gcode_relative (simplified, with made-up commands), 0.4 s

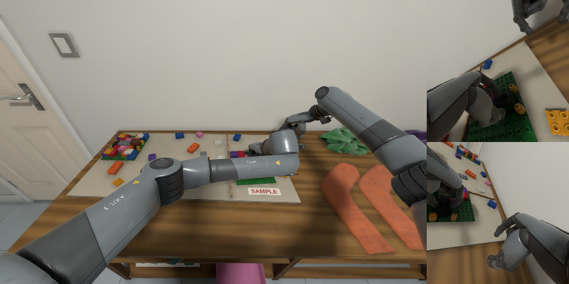R 720 -321 103, 0 0 -100, 63 78 1, 27, tips 17 17 123, 26 76 125, 6 44 75, -13 40 66. L 606 -167 40, 2 -1 -100, -94 -35 -2, 12, tips 16 -28 123, 26 -69 124, 6 -45 64, -14 -42 56. Base. Head 3 38. Camera 133 5 506, 79 4 -61, 5 -100 0

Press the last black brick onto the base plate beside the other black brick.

T1 G91 G1 X0.0 Y0.0 Z0.0 A0.0 B0.0 C0.0 S27.2
T2 G91 G1 X2.1 Y0.5 Z15.7 A0.0 B0.0 C0.0 S15.2
T2 M100 (thumb) -3.2 23.2 6.9
T2 M100 (index) 2.1 -24.2 7.0
